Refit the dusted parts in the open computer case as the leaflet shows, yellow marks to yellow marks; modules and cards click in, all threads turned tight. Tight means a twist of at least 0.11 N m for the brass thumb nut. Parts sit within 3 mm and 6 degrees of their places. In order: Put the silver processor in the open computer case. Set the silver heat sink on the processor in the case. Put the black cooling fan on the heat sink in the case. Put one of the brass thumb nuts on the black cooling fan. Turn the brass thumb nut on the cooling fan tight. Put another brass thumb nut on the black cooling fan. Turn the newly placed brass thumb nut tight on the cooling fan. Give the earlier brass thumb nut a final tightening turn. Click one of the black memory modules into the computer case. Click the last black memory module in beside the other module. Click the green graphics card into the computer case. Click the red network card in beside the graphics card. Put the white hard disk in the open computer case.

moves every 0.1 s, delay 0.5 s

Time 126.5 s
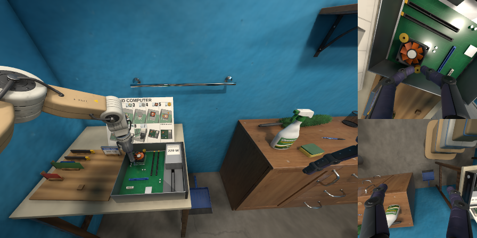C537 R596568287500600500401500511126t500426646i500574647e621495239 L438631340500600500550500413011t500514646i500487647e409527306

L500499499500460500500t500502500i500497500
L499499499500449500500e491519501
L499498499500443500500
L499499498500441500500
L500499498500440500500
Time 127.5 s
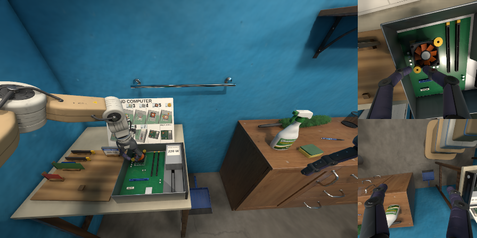C537 R596569287500600500401500511126t500426646i500574647e622496240 L438632340500600500600500500022t500519646i500481647e406534306

L500498499500442500500e502502501
L500498498500441500500
L500498498500442500500e502501501
L499499499500442500500e503499500
L499499499500442500500e503500501
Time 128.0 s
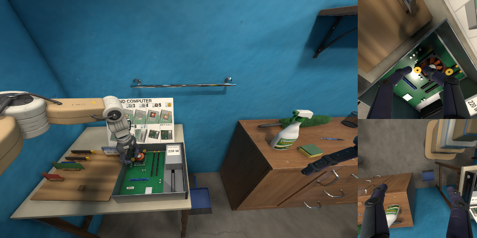C537 R596569287500600500401500511126t500426646i500574647e622495240 L438632341500600500550500586022t500519646i500481647e404539305

L500499499500441500500e504500501
L500499499500441499500
L500499499500442499500e502499502
L499499498500441499500
L499498499500441500500e503499502
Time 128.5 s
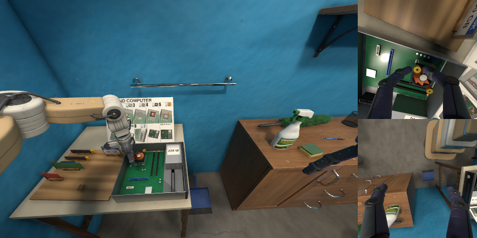C537 R596568287500600500401500511126t500426646i500574647e621495239 L438631341500600501451499587022t500519646i500481647e404539305

L499499499499441500500
L500499499500442500500e504499501
L500499498500442499500e501498501
L500498498500442499500e501498502
L499499499500442500500e503500502
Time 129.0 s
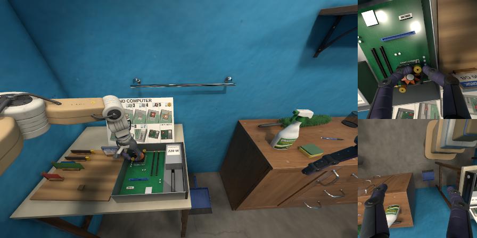C537 R596569287500600500401500511126t500426646i500574647e621495240 L438631340500600501400500500022t500519646i500481647e403539305

L499499499500441500500
L499499499500441500500e501506501
L499498499500444500500
L500499499500454500500
L500499499500466500500e499515498
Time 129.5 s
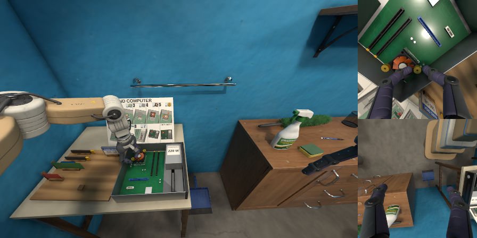C537 R596568287500600500401500511126t500426646i500574647e621495240 L438631340500600500449500414022t500519646i500481647e404539305

L499499498500481500500e500516500
hold
hold
hold
L500498500500498500500t500495500i500506500e502507499
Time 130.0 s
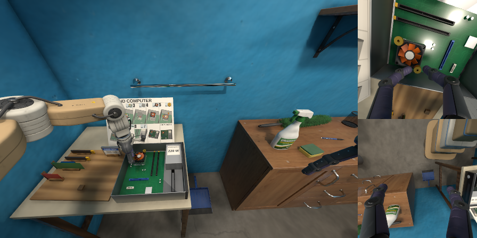C537 R596568287500600500401500511126t500426646i500574647e621495240 L438631341500600500540500408022t500519646i500481647e403542305

L499499500500496500500e502512499
Lt500495500i500506500
Lt500499500i500507499
L500498499501502500500t500498499i500503499
L500498498501506500500t500494498i500508497e501496501
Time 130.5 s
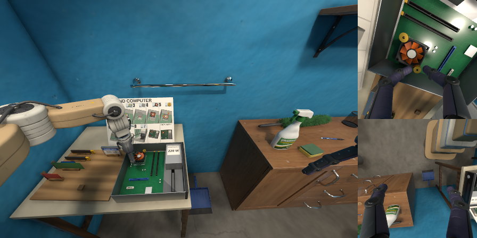C537 R596568287500600500401500511126t500426646i500574647e621495239 L438631340500600500550500414022t500519646i500481647e403546305

L500499498500515500500t500490496i500513494e502488501
L500499498500526500500t500489496i500516493e504480503
L500498499500541500500
L500498499500552500500e506482503
L499498499500558500500t500490496e506481503
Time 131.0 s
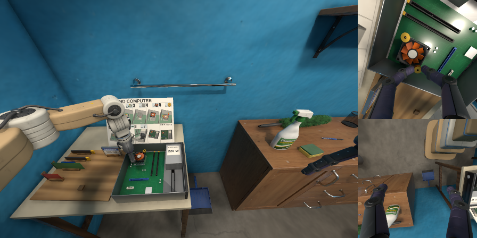C537 R596569287500600500401500511126t500426646i500574647e621495240 L438632341500600500552500414013t500516646i500486647e403549305

L499498499500560500500
L500498499500560500500
L500498499500561500500
L499498499500559500500
L499498499500559500500
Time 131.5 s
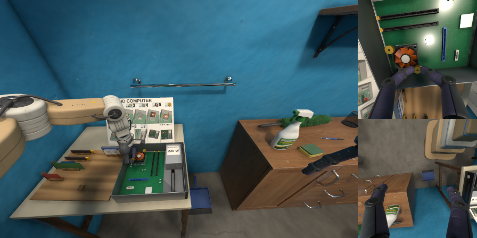C537 R596568287500600500401500511126t500426646i500574647e621495239 L438631341500600500488500401011t500514646i500487647e404541305

L499498499500560500500
L500498499500560500500
L499498499500559500500e503499501
L499498499501561500500
L499498499501560500500e500502500
